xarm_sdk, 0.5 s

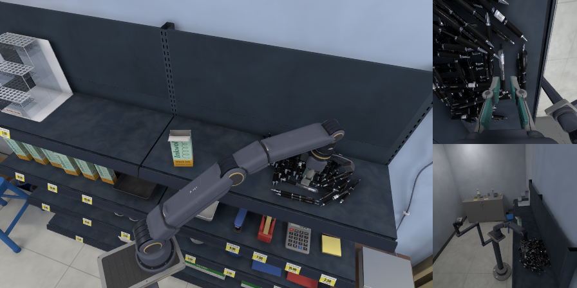R 646 -56 67, -4 4 -100, -75 -66 0, 20. Camera 129 -401 807, 31 61 -73, 90 -44 1
arm.set_servo_cartesian([645.9, -56.2, 66.7, 179.8, 3.2, -48.8])
arm.set_gripper_position(179)

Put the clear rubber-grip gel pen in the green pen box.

arm.set_servo_cartesian([656.8, -64.4, 31.7, 179.7, 2.3, -48.8])
